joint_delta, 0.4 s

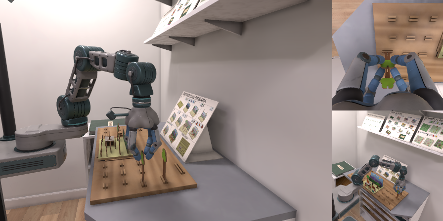R joints 2 64 31 76 0 73 -101, 412 -412 129, 0 0 -100, 81 58 0, 28, tips 0 -24 157, 24 0 157, 0 24 157, -23 0 158. Torso joints 571. Base. Camera 200 -1030 410, 42 88 -20, 90 -43 1

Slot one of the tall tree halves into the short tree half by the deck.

R500500500500500500500488t500507500i492500500m500492500r508500500 B500500500
